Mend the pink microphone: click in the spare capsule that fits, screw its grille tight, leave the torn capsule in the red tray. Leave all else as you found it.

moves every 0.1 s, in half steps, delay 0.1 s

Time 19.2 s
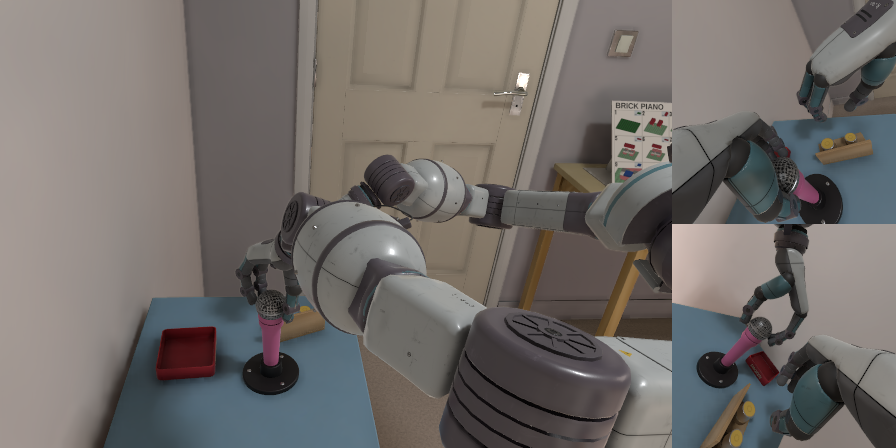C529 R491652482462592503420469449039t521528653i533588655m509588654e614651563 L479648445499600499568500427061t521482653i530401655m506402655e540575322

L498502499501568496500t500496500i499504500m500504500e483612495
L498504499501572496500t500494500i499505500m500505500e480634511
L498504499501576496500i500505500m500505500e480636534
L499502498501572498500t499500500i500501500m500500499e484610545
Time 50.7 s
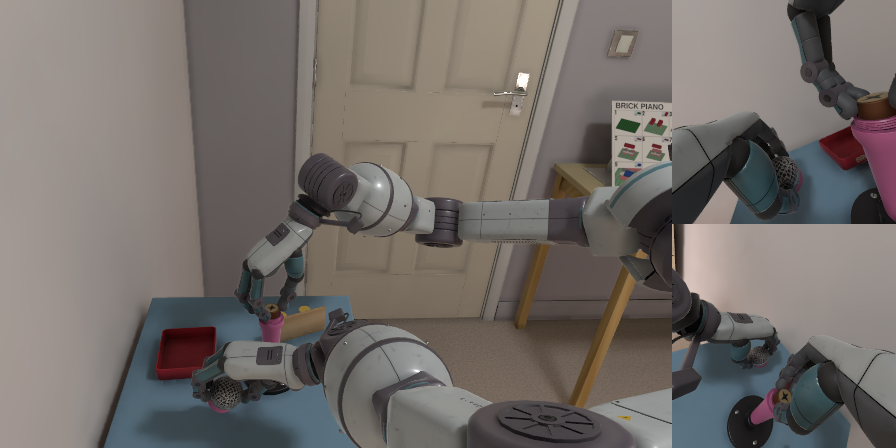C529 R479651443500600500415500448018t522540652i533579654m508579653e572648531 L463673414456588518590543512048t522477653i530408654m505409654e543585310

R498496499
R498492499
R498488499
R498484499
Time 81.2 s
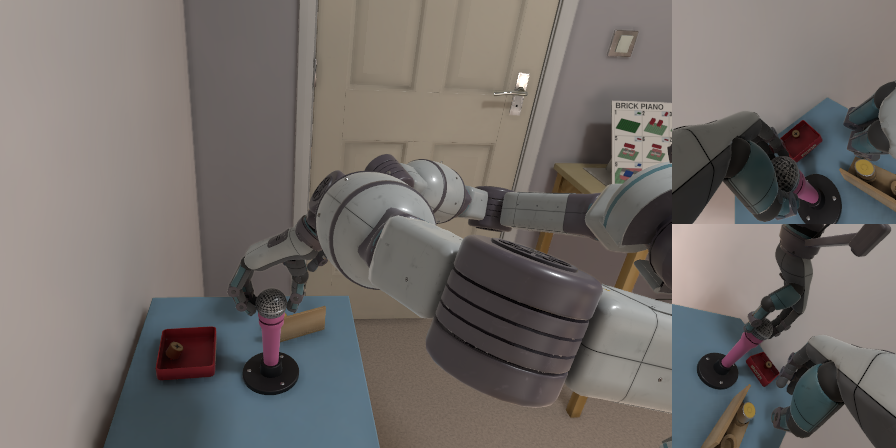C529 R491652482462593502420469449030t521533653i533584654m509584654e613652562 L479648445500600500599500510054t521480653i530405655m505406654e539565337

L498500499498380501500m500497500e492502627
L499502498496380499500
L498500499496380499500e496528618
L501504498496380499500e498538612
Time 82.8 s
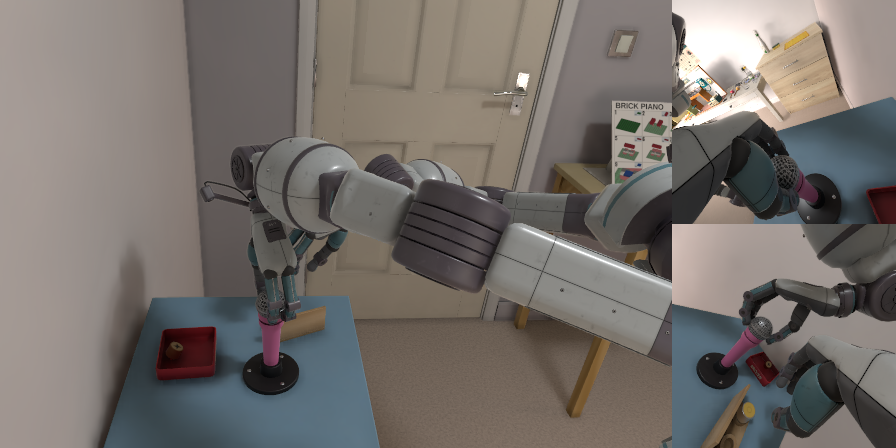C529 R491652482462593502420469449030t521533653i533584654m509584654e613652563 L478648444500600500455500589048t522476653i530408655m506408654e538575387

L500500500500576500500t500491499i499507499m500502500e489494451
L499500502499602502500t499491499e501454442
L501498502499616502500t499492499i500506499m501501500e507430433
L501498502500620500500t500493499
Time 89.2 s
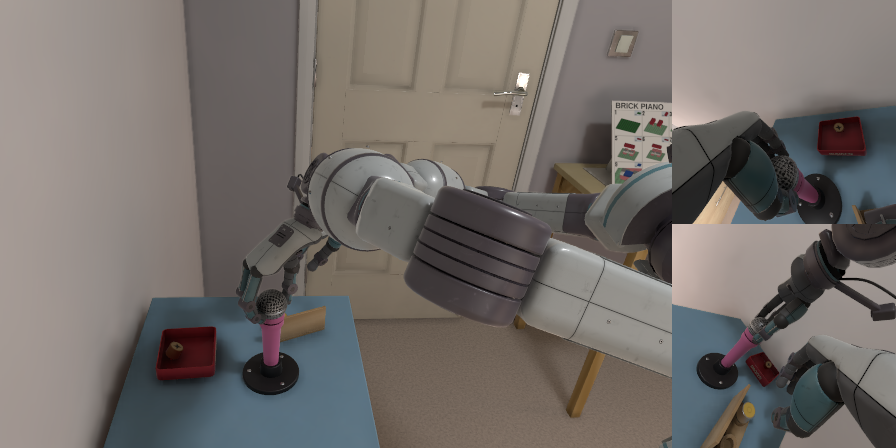C529 R491652482462593502420468449030t521533653i533584654m509584654e613652563 L478649445500600499579500561049t521477653i530408655m506407654e537565361

L502498501502620501500t501490499e510504374
L502498501502616499500t501493499i500504499m500503499
L500496500504594499500t500497500i500501500m500501500e510524403
L498496499504566501500t500501500i499500500m501500500
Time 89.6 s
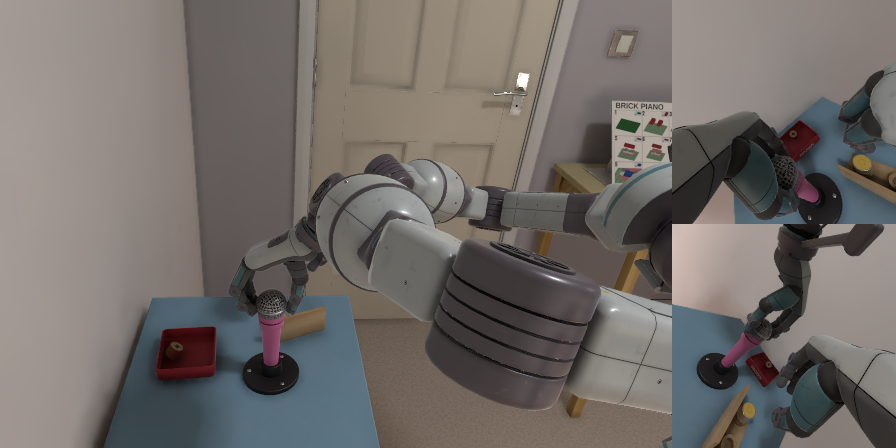C529 R491652482462593502420468449030t521533653i533584654m509584654e613652563 L479649445500600498599499486049t521477653i530408654m505407654e539566337

L499496502504536501500i500499500m500499500
L499498502t499500500i500499500m500498500
Lt499500500i500498500
Lt500502500i500497500m500497500
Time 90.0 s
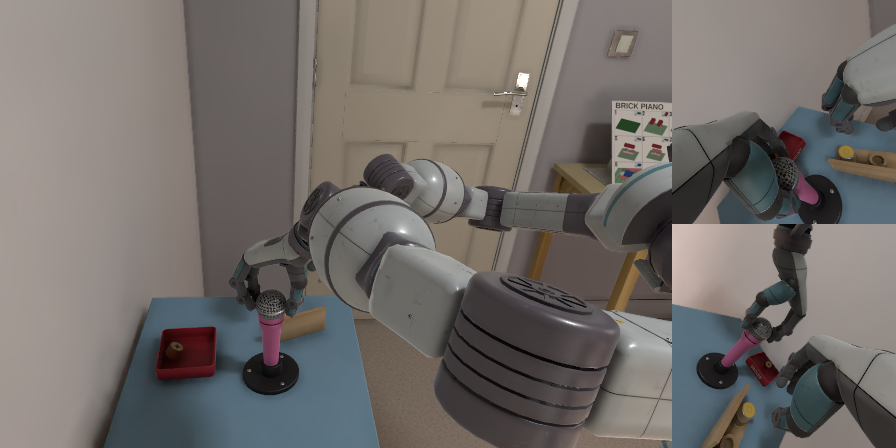C529 R491652482462593502420468449030t521533653i533584654m509584654e613652563 L479648445499600500593500464053t521480654i530407655m505406655e540569329

Lt500503499i500496500m500496500
Lt500504499
L500500500500494500500t500502500
L500500500500474500500i500499500
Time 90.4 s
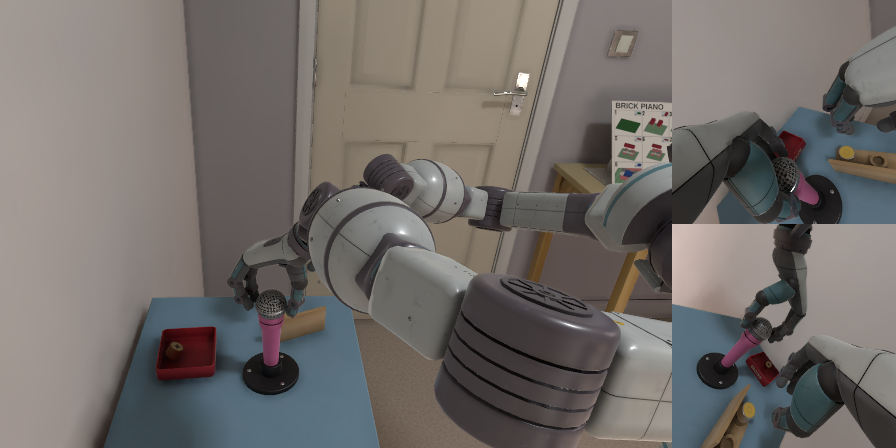C529 R491652482462593502420469449030t521533653i533584654m509584654e613652562 L479648445500600500593500464060t521483653i530403655m505402655e540569328

L500500500500448500500t500499500e497476545
L499502502500416500500t500499500
L497500503498392499500e491474608
L499500504498382499500
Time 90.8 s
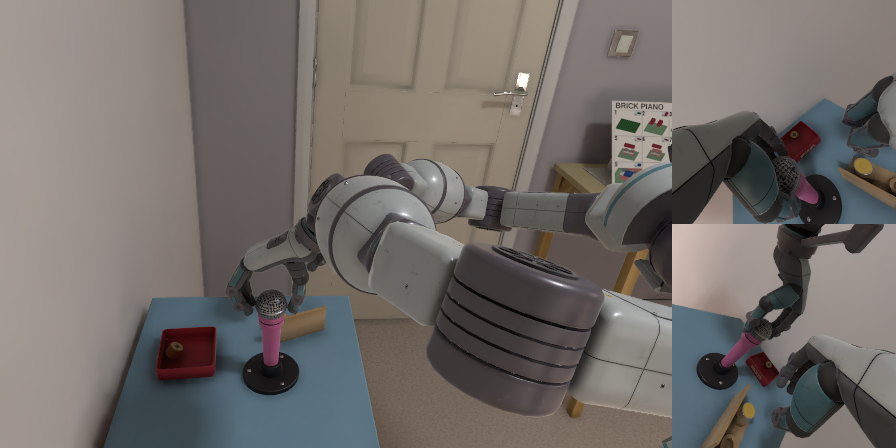C529 R491652481462593502420469449030t521533653i533584654m509584654e613652562 L479649445500600501600500506060t521483653i530402654m505402655e539566336

L498498501498380501500e491500629
L499502498496380501500e495512624
L499500498496380499500
L501500498496380499500e497540610
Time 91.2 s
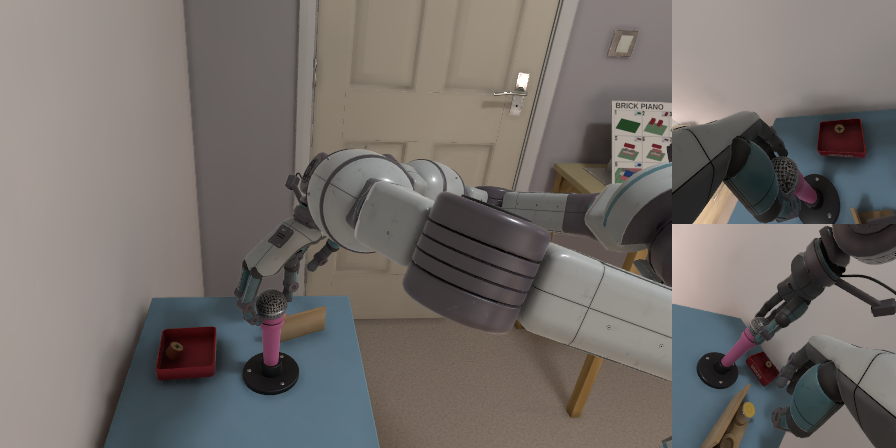C529 R491652482462593502420469449030t521533653i533584654m509584654e613652562 L478649445500600502563499578060t521483653i530402654m505402655e537566359

L500502500496382499500t500497500i500503500m500503500e502538607
L502500501496382499500t500495500i500505500m500505500
L502500499498390499500i500505500m500505500e504536578
L503502497499414498500t500496500i500504500m500504500e509514561
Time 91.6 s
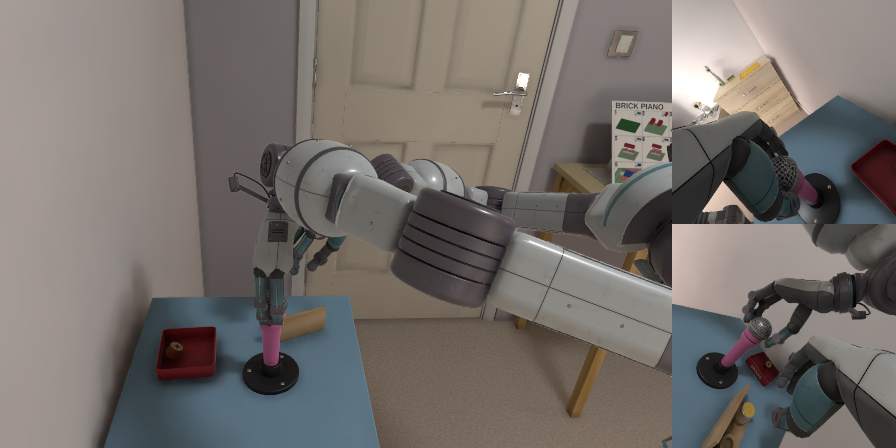C529 R491652482462593502420469449030t521533653i533584654m509584654e613652562 L478648444500600501486499599054t521479653i530405655m505405655e537574379

L501498498498450499500i500502500m500501500
L502500501498498499500t501487498i500508499m500503499e501506504
L501500502500544500500t502477496i499514498m501506498e490510470
L499500502500584500500i499514497m501507498
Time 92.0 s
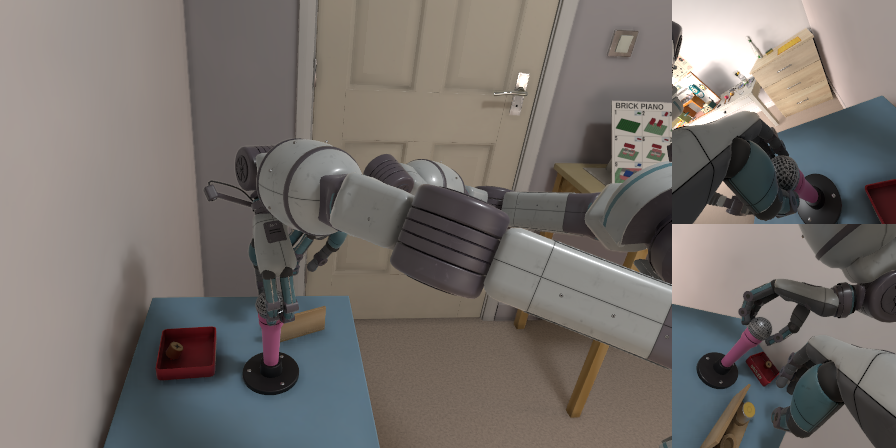C529 R491652482462593502420469449030t521533653i533584654m509584654e613652562 L478649444500600500463500593049t522477653i530407655m505408654e538576386

L499498502500608500500t500480496i499515497m501508498e500452437
L499498502500618500500t500484497i500512498m500507499
L501498502500620500500t501486498i500510499m500506499
L500500500500620500500t501488498i500509499m500505499
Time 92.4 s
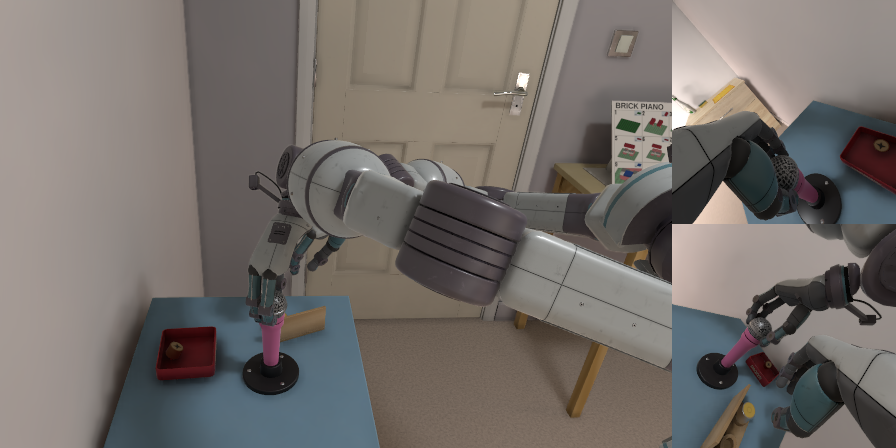C529 R491652482462593502420468449030t521533653i533584654m509584654e613652563 L478649445500600500535500594048t521476653i530407655m505408654e537570374

L500498500502618501500t501490499i500508499m501504499
L500498500502618501500t501492499i500507499e505486376
L501498502502618501500t500493499i500505499m501503499e510492376
L501498502502618499500
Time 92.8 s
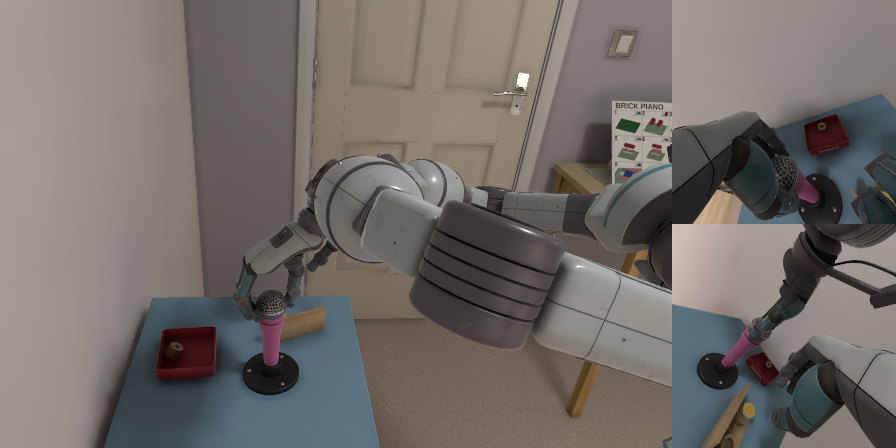C529 R491652482462593502420468449030t521533653i533584654m509584654e613652563 L478649445500600498593501537049t521477653i530408655m506408655e538565353

L500498500504608499500t500496500i500503500m500501500e511522386
L500498500504586499500t501499500i500501500m500501500
L500498500504548501500t501500500i500499500m500499500
L499498502504500499500t500501500
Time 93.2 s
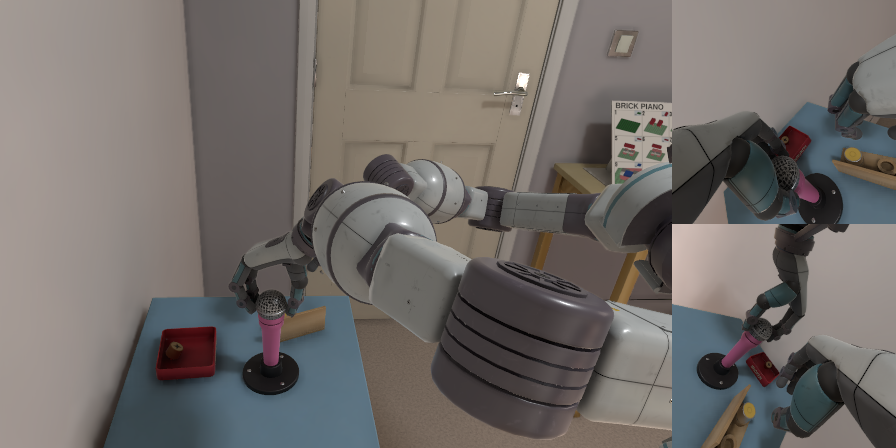C529 R491652481462593502420468449030t521533653i533584654m509584654e613652563 L479649445499600498596500471051t522478653i530407655m506408655e540567332

L499500504502456499500i500499500m500499500e496488536
L497502503501416498500t500501500i500499500m500499500e491478579
L498502501500392500500t500504500i500496500m500496500e491474610
L498500501499382502500i500495500m500495500
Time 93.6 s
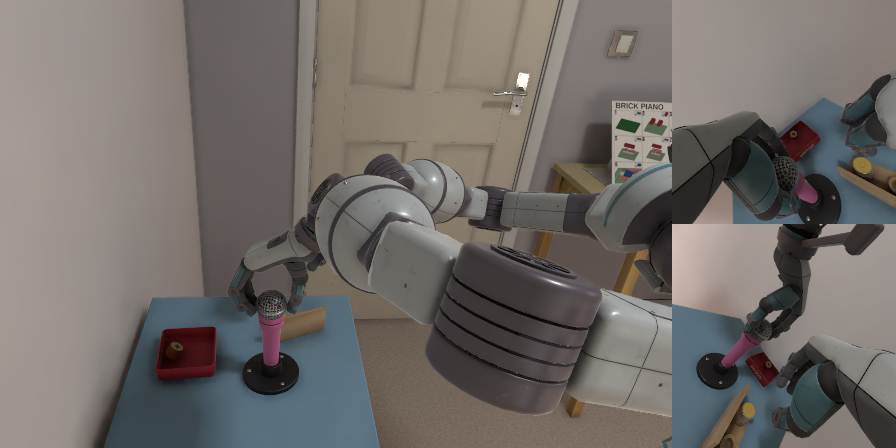C529 R491652482462593502420469449030t521533653i533584654m509584654e613652563 L479649445501600501600499506054t521480653i530406655m506406655e539566336

L496500499498380501500t500502500e491500629
L499502498496378499500
L499500498496378499500i499500500e493532621
L501502498496380499500e497540610
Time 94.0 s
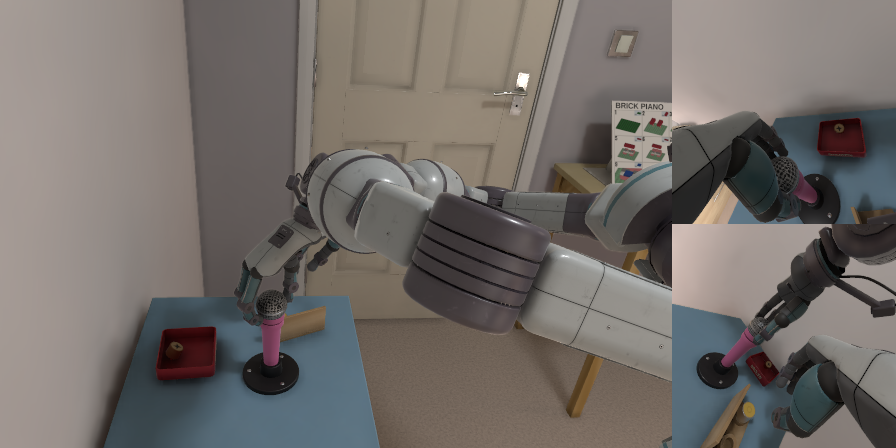C529 R491652482462593502420469449030t521533653i533584654m509584654e613652562 L478649445500600501563499578061t521483653i530401655m506401655e537566359

L500500500496380499500t500496500i500503500m500503500e504534606
L501500498498380499500t500494500i500505500m500506500
L501498498498390499500i500505500e505538574
L501502496499414498500t500496500i500505500m500504500e507518562
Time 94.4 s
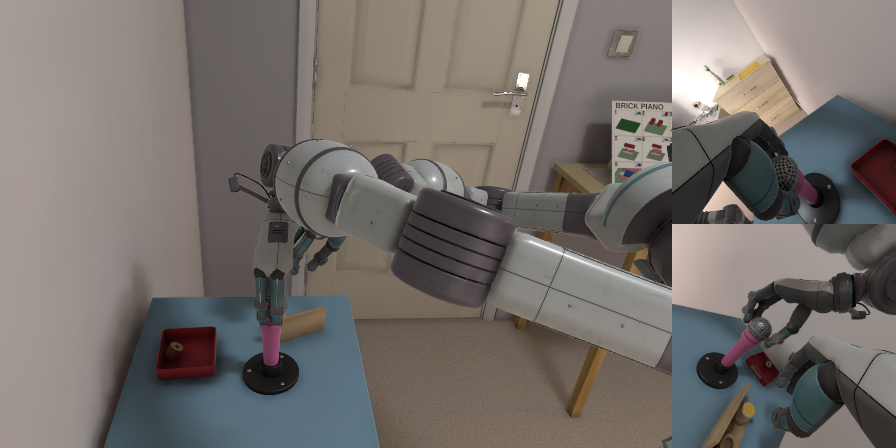C529 R491652482462593502420469449030t521533653i533584654m509584654e613652562 L478649444499600501486499599053t521479653i530405655m506405655e537574378

L502500501498450499500t501496499i500503499m500501499
L502498501498498499500t502487498i500507499m500503499
L502504501498544499500t502480496i500512498m500507498e491512472
L499498502500584500500t501482497m500506499
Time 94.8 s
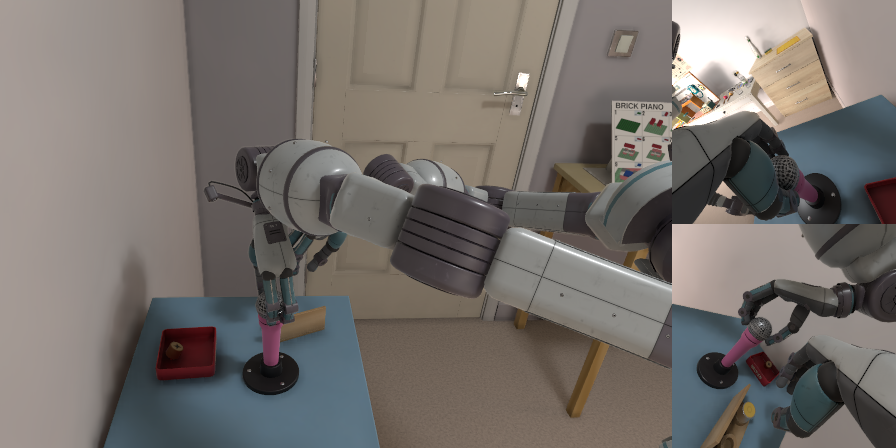C529 R491652482462593502420469449030t521533653i533584654m509584654e614652562 L478649444500600500464500593049t522477653i530407654m506407654e538576386

L499500502500606500500t500482497i499513498m500507499e498458435
L500498500500618500500t500485498i499512498
L502500501500620500500t501487498i500510499m501506499
L501500502500620500500t501488498i500508499m501505499
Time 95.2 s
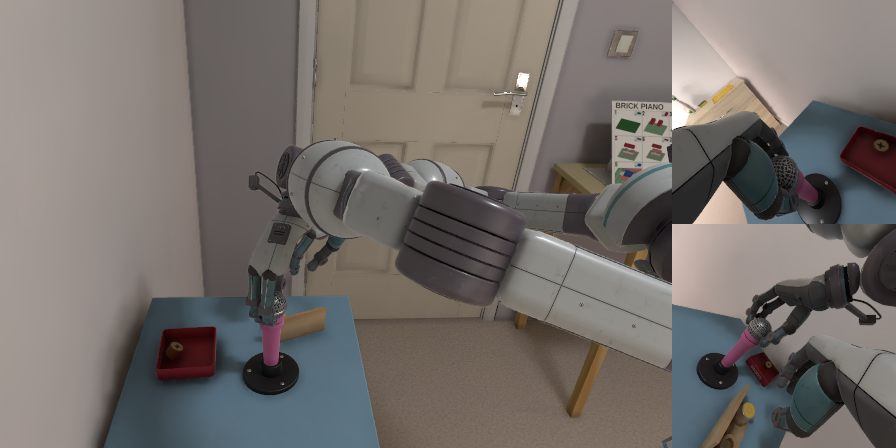C529 R491652482462593502420468449030t521533653i533584654m509584654e613652562 L478649445501600500535500594048t522476653i530408655m505408655e537570374

L501500502502618501500t500490499i500506499m501503499
L501500502502618501500t500492499i500505499e507482377
L500498500502618501500t500493499
L500498500502618501500t501493499i500504499m500503499e511510372
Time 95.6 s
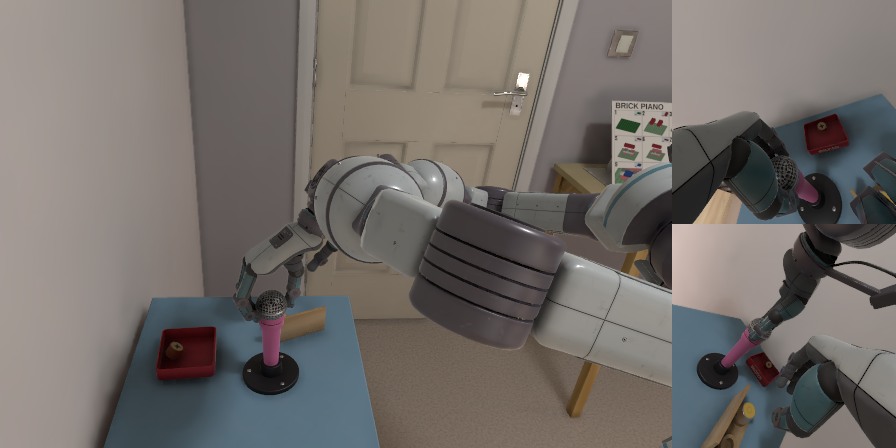C529 R491652481462593502420468449030t521533653i533584654m509584654e613652563 L479649445500600499593500538049t521477653i530408655m506407655e538565353

L500500500504608499500t501496500i500503500m500502500e512520383
L500498500504586499500t500499500i500501500m500501500
L499498502504550501500t499500500i500499500m500499500
L499500502502502501500t499500500
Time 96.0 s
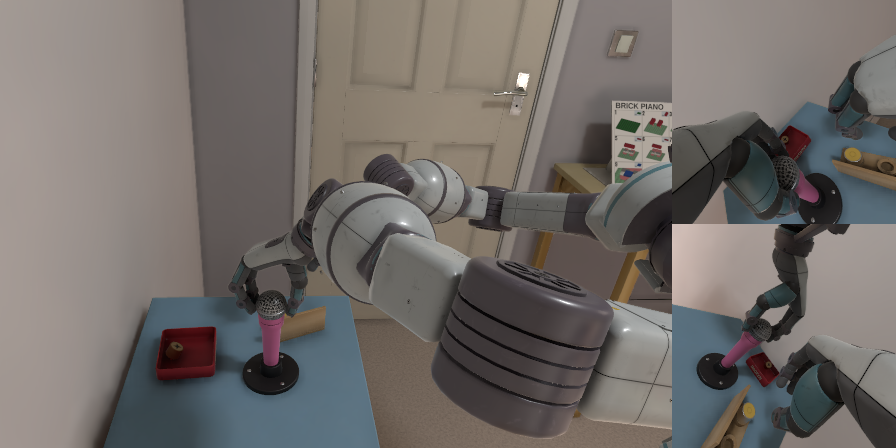C529 R491652481462593502420468449030t521533653i533584654m509584654e613652563 L479649445500600499596500471051t522478653i530407655m506407655e540567332

L499500502502456499500t499500500i500499500m500498500e496488534
L498500501502416499500t500501500i500498500m500498500
L498500501500392500500t501504500i500496500m500496500e489480607
L498500501498382501500t501504500i500496500m500496500e490486626
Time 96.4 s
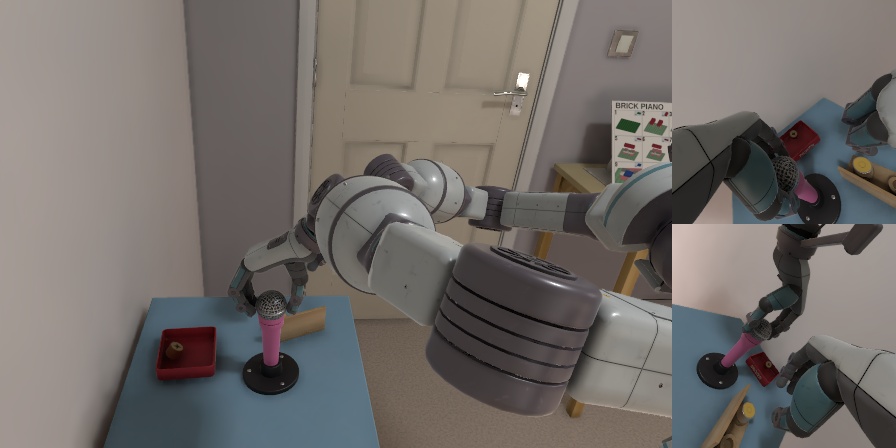C529 R491652482462593502420469449030t521533653i533584654m509584654e613652562 L479649445501600501600499506054t521480653i530405655m506405655e539566336

L496500501498380501500
L498500499498380501500t500501500e492516625
L499502498498380499500
L501500498496380499500e497540610
